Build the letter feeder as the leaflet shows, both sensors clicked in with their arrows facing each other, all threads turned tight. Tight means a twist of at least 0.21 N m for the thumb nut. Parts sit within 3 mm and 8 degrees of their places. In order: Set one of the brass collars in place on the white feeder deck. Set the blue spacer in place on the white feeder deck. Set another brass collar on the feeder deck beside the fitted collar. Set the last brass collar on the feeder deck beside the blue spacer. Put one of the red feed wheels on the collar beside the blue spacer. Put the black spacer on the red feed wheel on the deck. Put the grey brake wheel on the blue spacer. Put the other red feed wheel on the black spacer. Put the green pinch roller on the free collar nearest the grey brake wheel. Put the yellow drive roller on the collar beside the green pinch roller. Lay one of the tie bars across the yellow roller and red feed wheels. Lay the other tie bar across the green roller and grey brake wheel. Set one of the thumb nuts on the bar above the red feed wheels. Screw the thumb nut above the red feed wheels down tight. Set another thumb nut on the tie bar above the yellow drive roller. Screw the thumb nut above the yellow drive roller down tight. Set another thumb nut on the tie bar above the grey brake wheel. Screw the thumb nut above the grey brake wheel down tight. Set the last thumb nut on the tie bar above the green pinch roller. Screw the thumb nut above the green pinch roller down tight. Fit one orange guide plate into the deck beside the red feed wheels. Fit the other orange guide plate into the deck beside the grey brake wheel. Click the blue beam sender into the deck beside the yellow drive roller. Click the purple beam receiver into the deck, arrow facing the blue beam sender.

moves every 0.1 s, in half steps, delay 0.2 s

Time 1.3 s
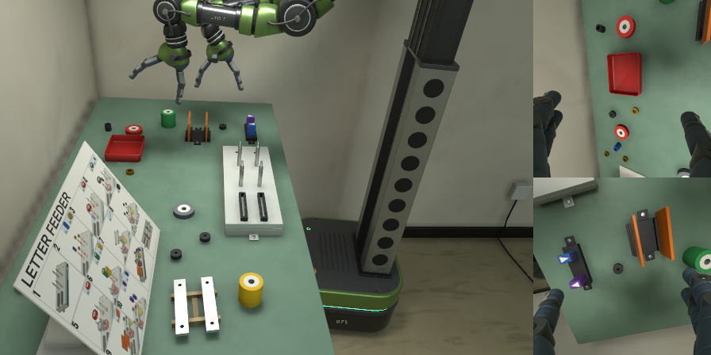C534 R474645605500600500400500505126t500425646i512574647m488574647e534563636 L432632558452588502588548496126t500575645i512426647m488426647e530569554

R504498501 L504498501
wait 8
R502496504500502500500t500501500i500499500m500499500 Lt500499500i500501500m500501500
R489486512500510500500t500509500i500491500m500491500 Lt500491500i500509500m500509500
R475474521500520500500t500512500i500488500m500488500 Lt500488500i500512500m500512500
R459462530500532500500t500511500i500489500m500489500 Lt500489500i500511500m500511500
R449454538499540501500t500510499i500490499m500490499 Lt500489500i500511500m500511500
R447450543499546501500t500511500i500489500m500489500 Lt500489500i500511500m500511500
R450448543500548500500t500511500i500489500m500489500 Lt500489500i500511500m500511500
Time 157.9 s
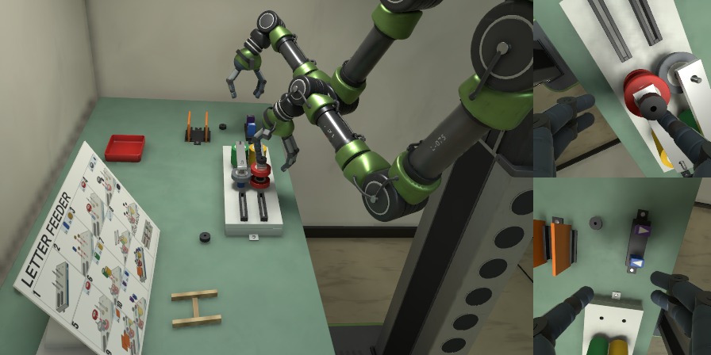C534 R498648598500600500594500534063t500460645i512539647m488539647e563621538 L523658510500600500413500549068t500548645i512462647m488462647e579623427

L508500453t500489500
L488500448t500491499
L468500455
L461500475
L460500499t500502500
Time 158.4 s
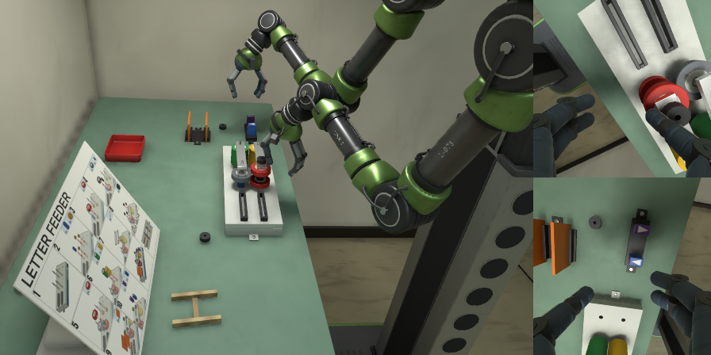C534 R498647597500600500594500534063t500460645i512539647m488539647e563621537 L525658503500600500413499550055t500534645i512462647m488462647e582625422

L468500520t500504501
L482498535t500506501
L498498544t500508501
L518498546t500507501
L537498542t500503500
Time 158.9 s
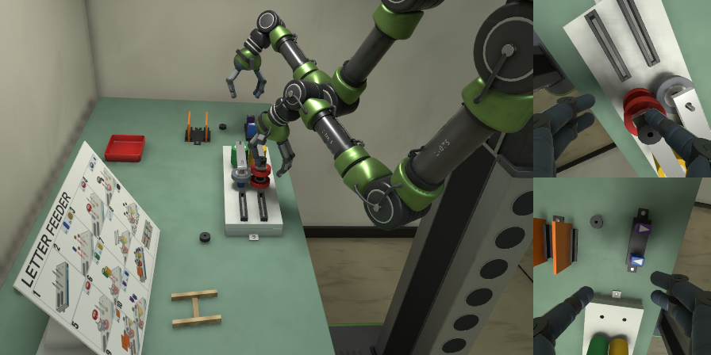C534 R497647597500600500594500534063t500460645i512539647m488539647e562621537 L517658504500600500412500548060t500539646i512462647m488462647e578623425

L548498522t500497500
L550498499t500495500
L540498477t500493500
L527500462t500491500
L506500452t500490499
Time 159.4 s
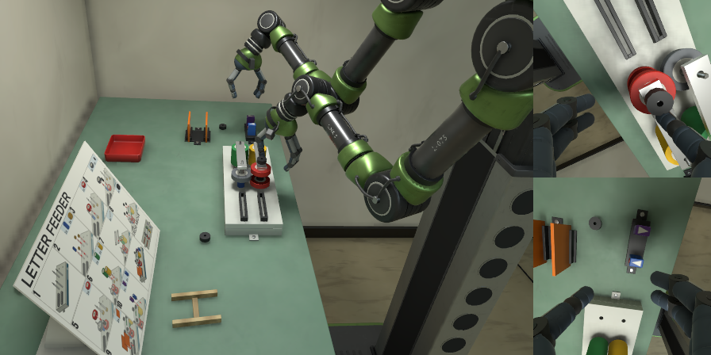C534 R498648598500600500594500534063t500460645i512539647m488539647e563621538 L524658510500600500413500549067t500546646i512462647m488462647e579623427

L488500448t500492499
L470500456t500497499
L463500475t500501500
L463500499t500503501
L470500518t500504501
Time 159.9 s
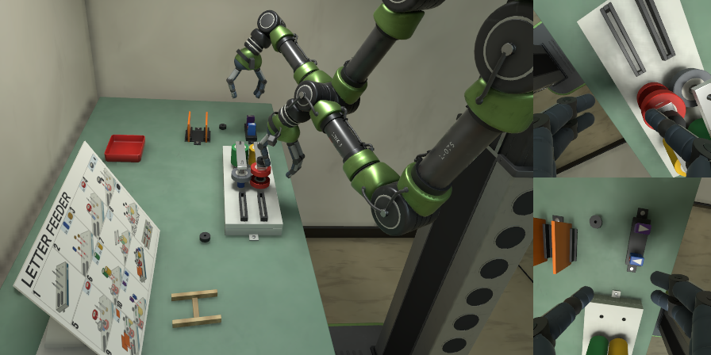C534 R497647596500600500594500534063t500460645i512539647m488539647e563621537 L522658500500600500413500549055t500534645i512462647m488462647e581625421

L482498535t500506501
L496498543t500508501
L513498545t500508501
L527498541t500504500
L528498526
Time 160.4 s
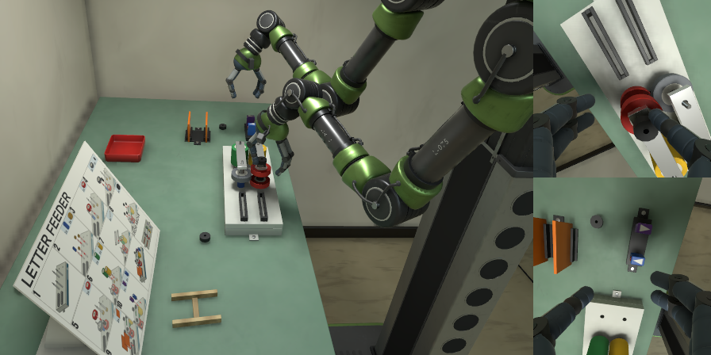C534 R497647596500600500594500534063t500460645i512539647m488539647e562621537 L517658505500600500412500548062t500542646i512462647m488462647e578623425

Lt500496500
L510498498t500494500
hold
Lt500493499
Lt500492499
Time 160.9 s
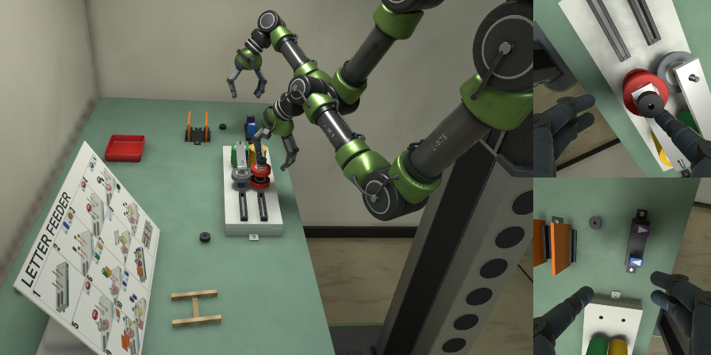C534 R498647597500600500594500534063t500460645i512539647m488539647e563621537 L521658510500600500413500549066t500545646i512462647m488462647e578622428

L510500495t500491499
L524500492t500491499
L535500486t500490499
L541500476t500489499
L533486473t500488499
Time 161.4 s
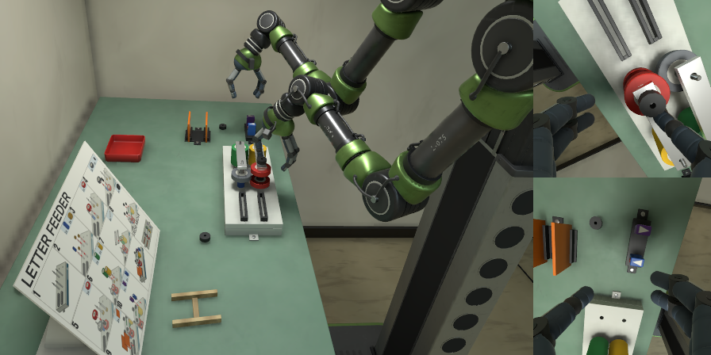C534 R497648597500600500594500534063t500460645i512539647m488539647e563621537 L522658510500600501413499549065t500544645i512462647m488462647e578622427

L513464482t500490499
L477456495t500499500
R500500500 L432472500t500505501
L421500495t500506501
L443530491t500505501
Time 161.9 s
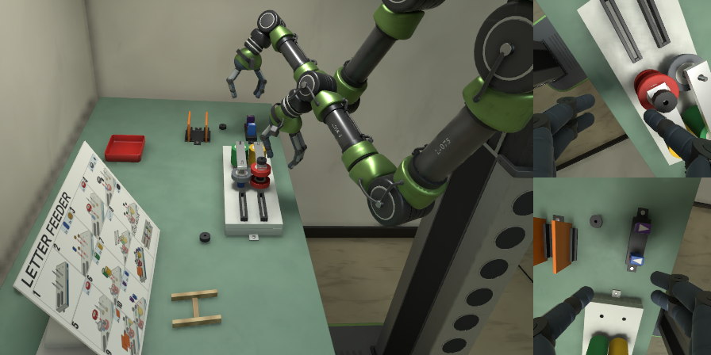C534 R497647597500600500594500534063t500460645i512539647m488539647e563621537 L522653507500600500413500549055t500534645i512462647m488462647e579623427

L485538492
L520526496
L534510507
L536502517
L536500520
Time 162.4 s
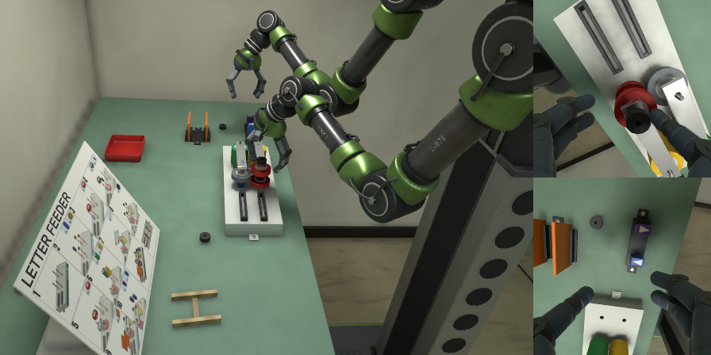C534 R497647597500600500594500534063t500460645i512539647m488539647e563621537 L517658506500600500413500549063t500542646i512462647m488462647e577623426

L540500512t500493500
L544500497t500490500
L546500480t500489499
L534488474t500487499
L513466482t500488499
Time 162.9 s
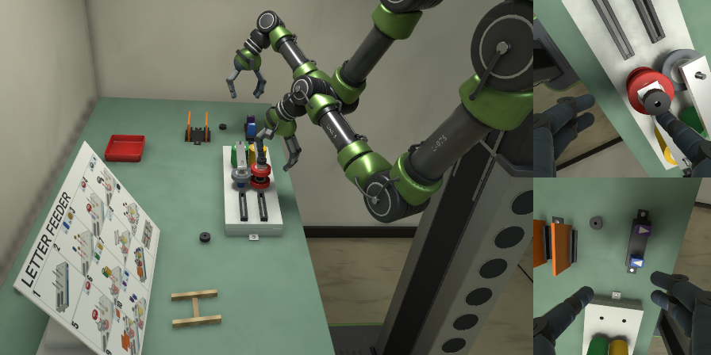C534 R497648598500600500594500534063t500460645i512539647m488539647e563621537 L525658509500600501413499550066t500545646i512462647m488462647e580623426

L476456494
L431470499t500502500
L418500495t500505501
L443530491
L485538492t500503500
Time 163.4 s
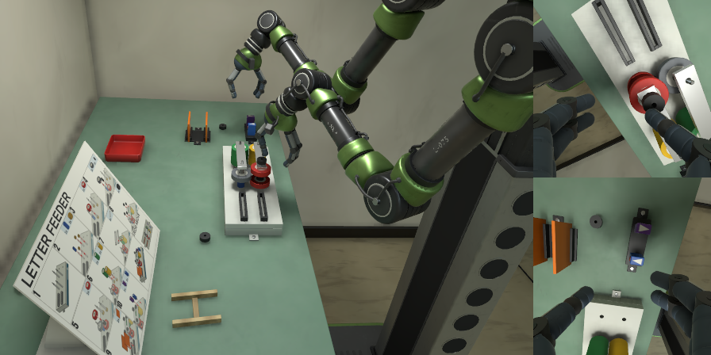C534 R497647597500600500594500534063t500460645i512539647m488539647e563621537 L520653507500600500413500549056t500535645i512462647m488462647e579623427

L521526498
L534510507
L536500517
L536500520
L540500512t500493500
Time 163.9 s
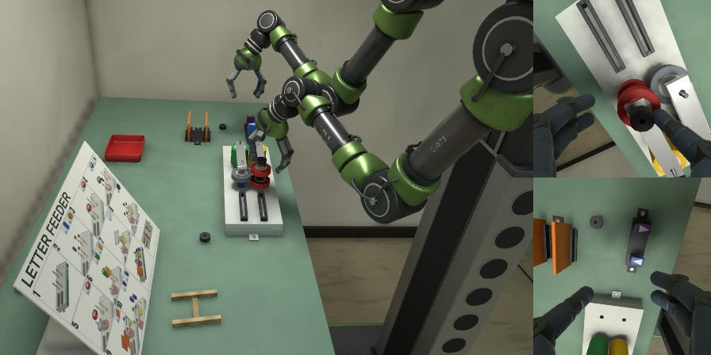C534 R497647597500600500594500534063t500460645i512539647m488539647e563621537 L518658507499600500413499549065t500544645i512462647m488462647e577623426

L544500497t500491500
L544500478t500489500
L534488474t500487500
L513466482t500488500
L476456494
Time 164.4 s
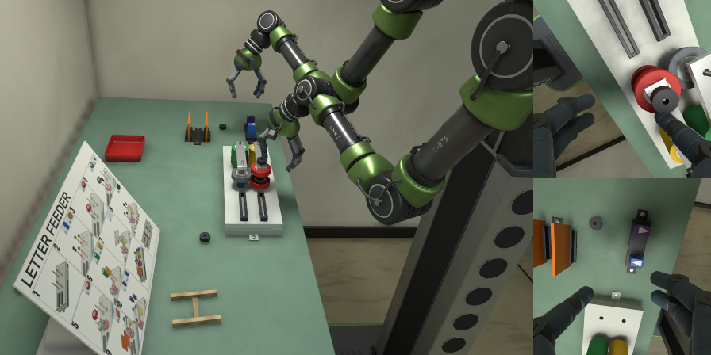C534 R498648598500600500594500534063t500460645i512539647m488539647e563621537 L526658509500600500413499550063t500542646i512462647m488462647e580623426

L431470499t500502500
L418500495t500505500
L443530491
L485538492
L520526496
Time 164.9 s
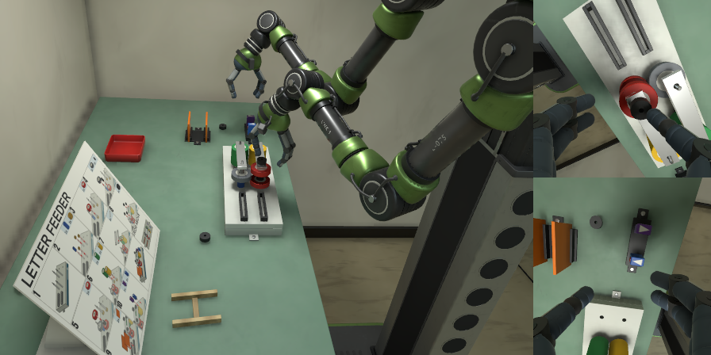C534 R497648597500600500594500534063t500460645i512539647m488539647e563621537 L516654507500600500413500549058t500537646i512462647m488462647e577622428

L534510507
L536500517
L531500520
L522500515t500493500
Lt500491500
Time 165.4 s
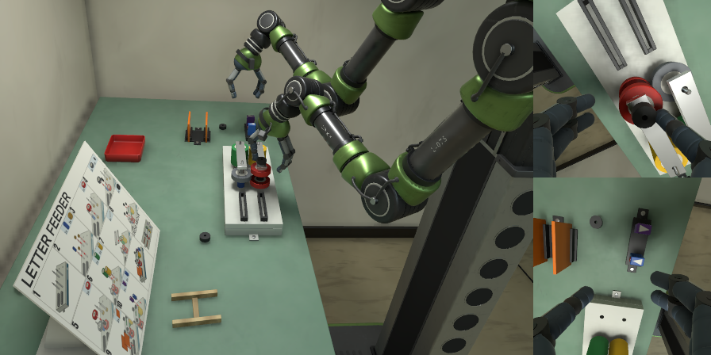C534 R497647597500600500594500534063t500460645i512539647m488539647e563621537 L519658508499600500413499549066t500546646i512462647m488462647e578622427

Lt500491500
Lt500490499
Lt500490499
Lt500495499i500501500m500501500
L500498497t500499500i500509500m500509500
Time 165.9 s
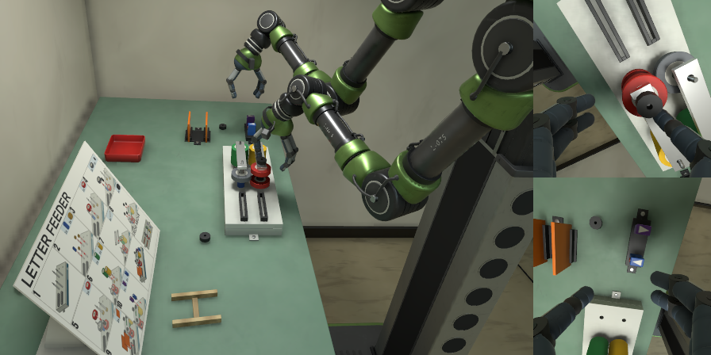C534 R497648597500600500594500534063t500460645i512539647m488539647e563621537 L520658510500600500413499549064t500543646i512462647m488462647e578622428

L490496502t500501500i500512500m500512500
L486494506500490500500i500512500m500512500
L485494508500474500500t500496499i500499499m500499499
L488496508500462500500t500488499i500502499m500502499
L490496508500454500500t500483498i500505498m500505498
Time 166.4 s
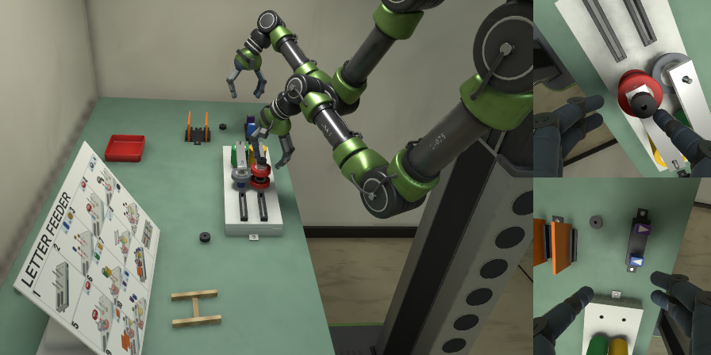C534 R497647597500600500594500534063t500460645i512539647m488539647e563621537 L518658511500600500410500544053t500543645i512473647m488473647e577621430

L492498506500452500500t500495500i500504500m500505500
L492498503500452500500i500499500m500500501
L493498499500454500500t500498500i500500501m500501500
L493496499499454501500t500490499i500506499m500506499
L493498499499452501500t500488498i500509498m500508498
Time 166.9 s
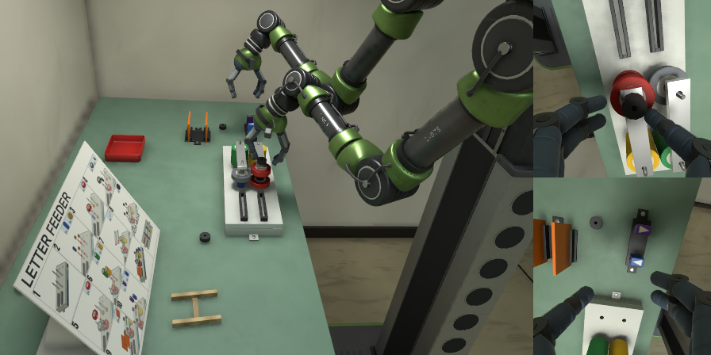C534 R497647597500600500594500534063t500460645i512539647m488539647e563621537 L516657512501600500401500511042t500533645i512474646m488475646e574618435

L491498498499452501500t500490498i500508498m500508498
L494498495500452500500t500491498i500507499m500507499
L495498493500454500500t500492499i500505500
L497498492500454500500t500501502i500493502m500492502
L498498490500452500500i500491502
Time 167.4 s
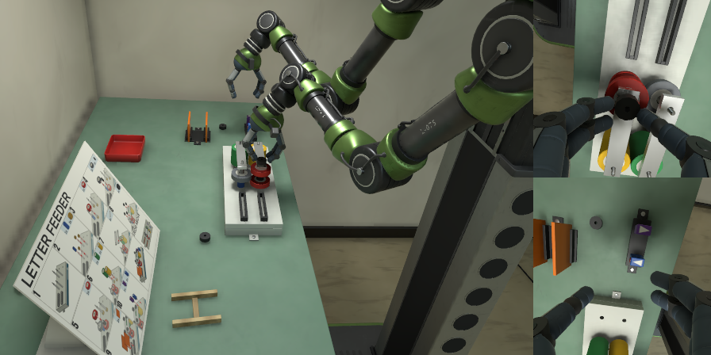C534 R497648597500600500594500534063t500460645i512539647m488539647e563621537 L513657512500600500403500476022t500524644i512484644m488485644e572614441

L497500489500452500500t500503502i500490502
L497500489500452500500i500496501
L495500493500462500500
L500502494t500499499
hold
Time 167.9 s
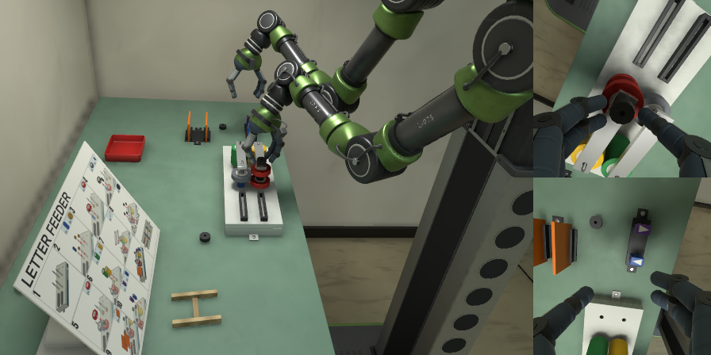C534 R497647597500600500594500534063t500460645i512539647m488539647e563621537 L512658510500600501417500444034t500527646i512475647m488476646e569611445

L503500497
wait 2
Li500501500
Lt500496500i500505500m500504500
hold
Lt500496500i500505500m500504500
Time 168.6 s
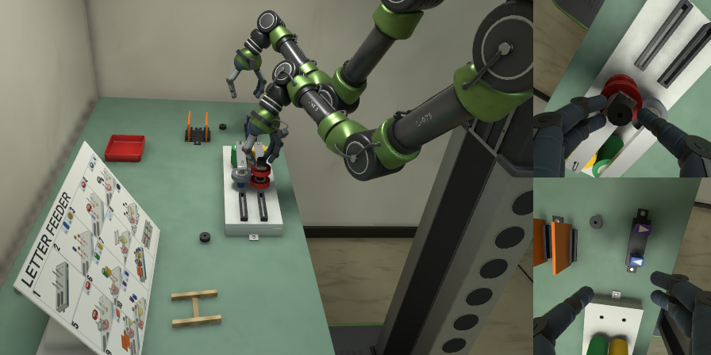C534 R497648597500600500594500534063t500460645i512539647m488539647e563621537 L512658510500600500419500442031t500525645i512476647m488476646e569611445

Lt500496500i500505500m500504500
Lt500496500i500505500m500504500
Lt500496500i500501499m500504500
Lt500499500i500502499m500501500
Lt500487495i500512496m500510497
Lt500476488i500521492m500518492
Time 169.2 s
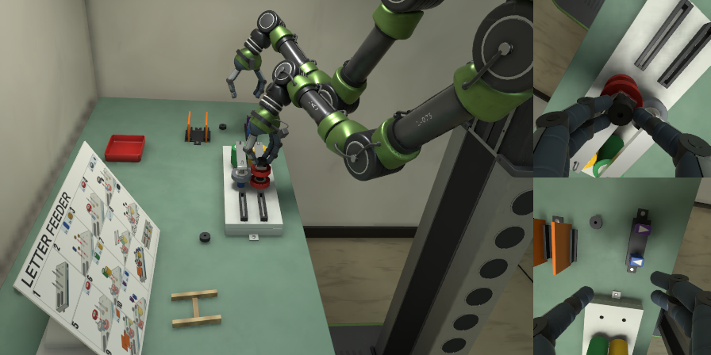C534 R497647597500600500594500534063t500460645i512539647m488539647e563621537 L512658510500600500419500442020t500519645i512481647m488481647e569611445

Lt500478489i500520492
L503498500500520500500i500520492m500518493
L503498500500550500500
L503498500499574501500m500517494
L503498500500588503500m500516494
L503496500501592501500
L501496499501594501500t500477490i500520492m500517493
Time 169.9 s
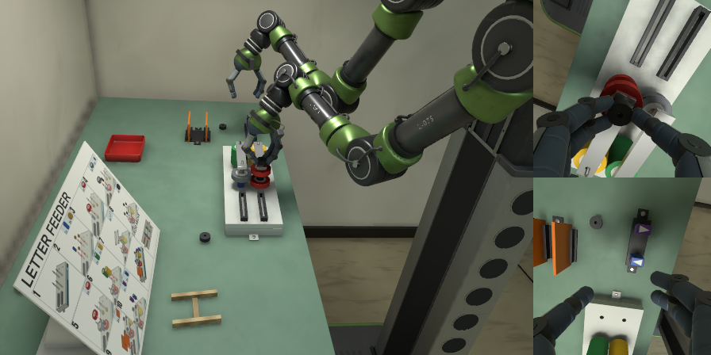C534 R497647597500600500594500534063t500460645i512539647m488539647e563621537 L512658510501600500405500468017t500517644i512483646m488483646e571614440

L501498499501594501500t500474487i500523490m500520491
L501498499501594501500t500472485i500525489m500522490
L501496499501592501500t500470484i500526488m500524489
L501496499501592501500
L501496499501574501500t500471484m500523490
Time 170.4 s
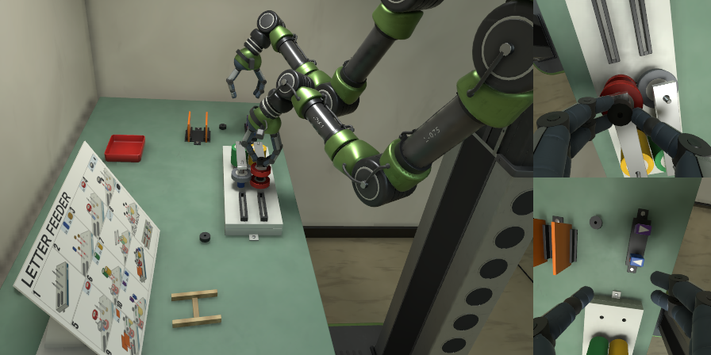C534 R497647597500600500594500534063t500460645i512539647m488539647e563621537 L512658511501600500407501537017t500517644i512483646m488483646e574619432

L501496499501544501500
hold
hold
hold
Lt500472485m500522490
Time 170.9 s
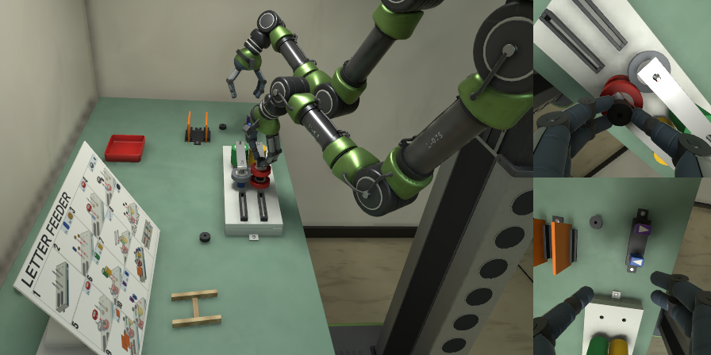C534 R497647597500600500594500534063t500460645i512539647m488539647e563621537 L512658511500600500428500569017t500517644i512483646m488483646e573621429

Lt500486494i500513495m500511496
Lt500501500i500500501m500500501
Lt500502500i500498500m500499500
Lt500503500i500498500m500498500
Lt500503500i500497499m500497499
Lt500503500i500497499m500497499
Lt500502500
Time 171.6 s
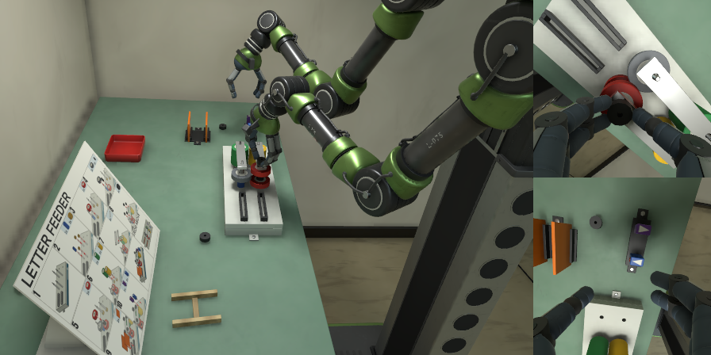C534 R497647597500600500594500534063t500460645i512539647m488539647e563621537 L512658511500600500428500569023t500520644i512480647m488480646e573620429

hold
Lt500501500i500498500m500498500
Lt500502501m500498501
Lt500503501
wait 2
L503500497500462500500
L503500497500424500500
L503498497500396500500
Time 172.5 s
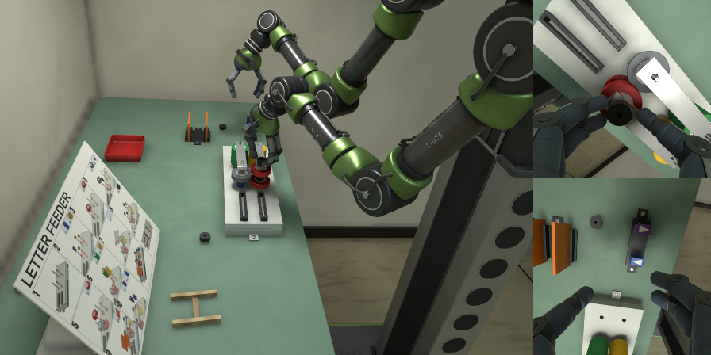C534 R497647597500600500594500534063t500460645i512539647m488539647e563621537 L512658511500600500428500570032t500525645i512476646m488476647e573620429

L500496497501386501500
L500496497500384503500
L500498497500384503500
L501498499499384501500
L501498499499390501500
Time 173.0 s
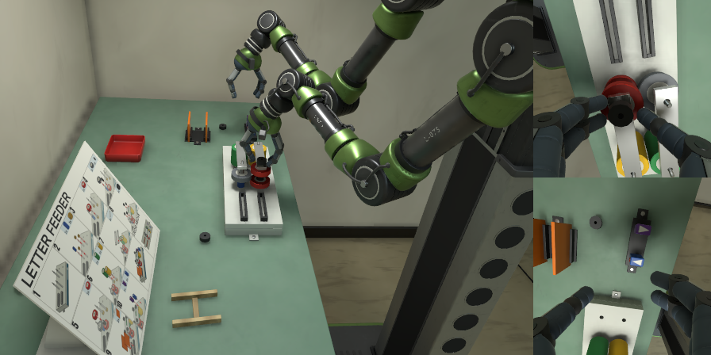C534 R497647597500600500594500534063t500460645i512539647m488539647e563621537 L512658510501600500400501499032t500525645i512476646m488476647e572616438

L501496499499422501500
L503496497499458501500
hold
hold
hold
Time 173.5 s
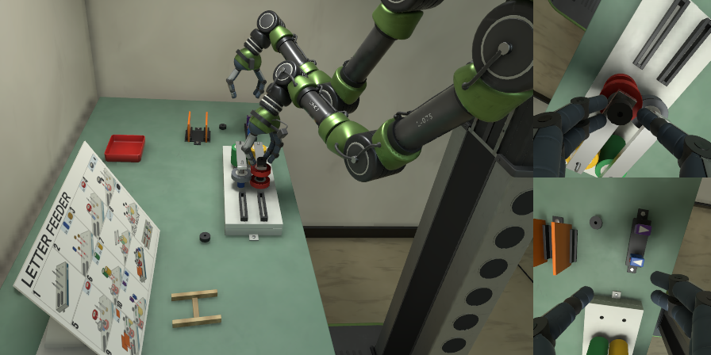C534 R497648597500600500594500534063t500460645i512539647m488539647e563621537 L512658510499600500418499442032t500525645i512476646m488476647e569611445

hold
hold
Lt500496500i500504500m500505500
hold
Lt500496500i500504500m500505500
Lt500496500i500504500m500505500
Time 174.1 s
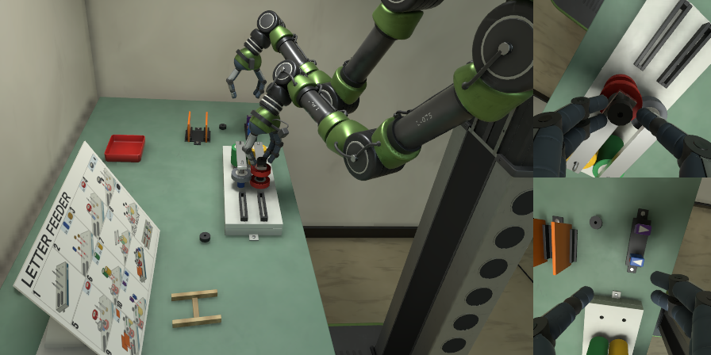C534 R497648597500600500594500534063t500460645i512539647m488539647e563621537 L512658510500600500419499442027t500523645i512478646m488479647e569611445

Lt500496500i500504500m500505500
Lt500496500i500504500m500501500
Lt500495498i500504499m500505498
Lt500483492i500513495m500514494
Lt500473486i500521491m500523490
Lt500479490i500517493m500518493
L503496500500518500500t500478490i500519493m500520493
L503496500500546500500t500476488i500521492m500522491
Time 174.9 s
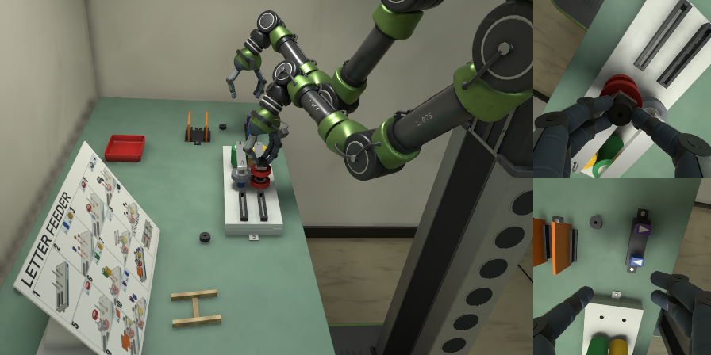C534 R497648597500600500594500534063t500460645i512539647m488539647e563621537 L512658510500600500419500442018t500517644i512482646m488483646e569611445

L503496500500574500500t500473485i500523490m500524489
L503498500501588501500t500471484i500524489m500525488
L503496500501594501500m500524489
L504496496501594501500i500525489m500522490
L504496496500594503500
